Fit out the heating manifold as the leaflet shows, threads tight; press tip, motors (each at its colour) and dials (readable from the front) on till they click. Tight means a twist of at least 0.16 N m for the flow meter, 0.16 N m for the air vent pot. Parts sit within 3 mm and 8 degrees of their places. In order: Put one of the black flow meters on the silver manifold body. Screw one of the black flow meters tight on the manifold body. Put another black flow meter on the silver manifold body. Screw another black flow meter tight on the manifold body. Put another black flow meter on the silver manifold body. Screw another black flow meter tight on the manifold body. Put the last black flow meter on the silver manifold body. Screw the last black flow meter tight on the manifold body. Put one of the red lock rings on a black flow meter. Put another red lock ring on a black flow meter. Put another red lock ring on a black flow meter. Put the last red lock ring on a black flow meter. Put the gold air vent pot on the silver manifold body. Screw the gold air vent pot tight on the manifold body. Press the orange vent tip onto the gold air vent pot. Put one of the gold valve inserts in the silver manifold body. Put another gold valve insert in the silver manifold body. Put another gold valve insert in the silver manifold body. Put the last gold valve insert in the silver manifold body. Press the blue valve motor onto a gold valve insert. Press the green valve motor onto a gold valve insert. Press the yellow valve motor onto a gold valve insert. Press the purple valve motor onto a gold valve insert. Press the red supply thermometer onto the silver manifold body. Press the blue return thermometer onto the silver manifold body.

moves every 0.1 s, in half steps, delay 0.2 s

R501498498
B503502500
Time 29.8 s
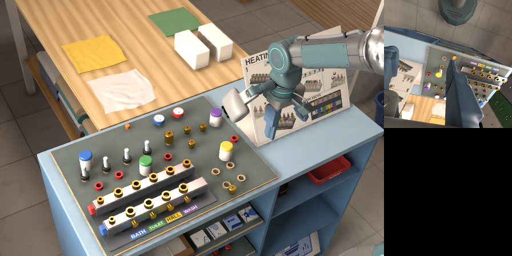C545 R560723472500600501415500447090e605613401

B509509500
B518518500
B528526500
B536533501
B541538501
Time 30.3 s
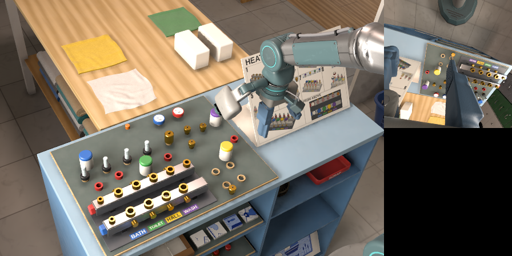C545 R551723475500600500415500447090e595613404

B544541501
B546543500
B546543500
B544541501
B539537501
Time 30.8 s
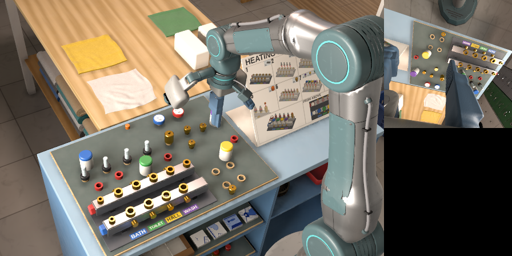C545 R519723483500600500415500447090e564613412

B532531500
B525523500
B516515501
hold
hold
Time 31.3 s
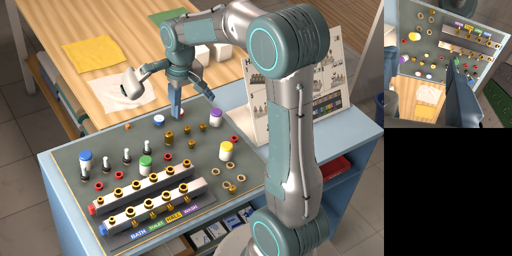C545 R497723489500600500416500446090e543613417

hold
hold
hold
hold
hold
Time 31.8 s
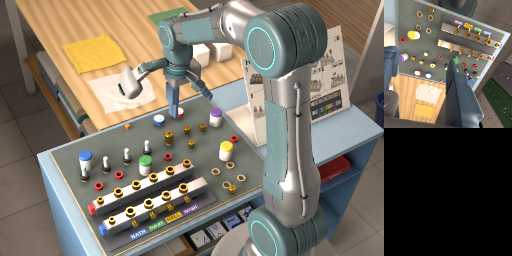C545 R497723489500600500416500446090e543613418

hold
R490496501500486500500
R478496505500470500500
R456500511500444500500
R438508514500420500460
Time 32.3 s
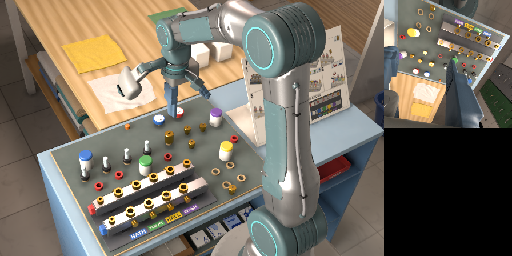C545 R496722489500600500420500440090e542613418

R428532518500406500460
R423554519498398501460
R421570520499396503460
R424578519500400502481
R434580514500412502500
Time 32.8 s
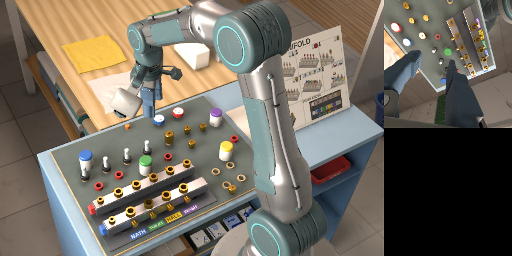C545 R477731494501600500489500401050e531619428

R447578512502428502500
R468564506501456503500
R488546503502480501500
R500524500
hold
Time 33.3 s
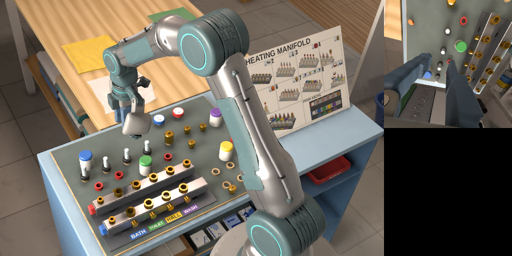C545 R463753498501600500552499415036e515632441

R503498499
hold
hold
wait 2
R504494498
hold
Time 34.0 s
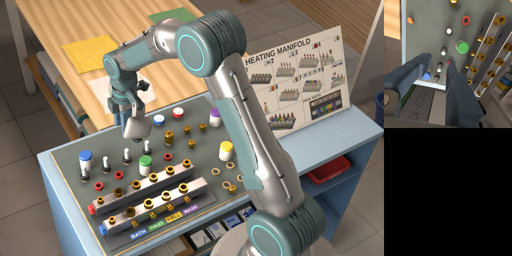C545 R463754498500600500552500415036e515633441

hold
hold
hold
R503508499e498514503
R503524499e498530503
R503540499e497544505
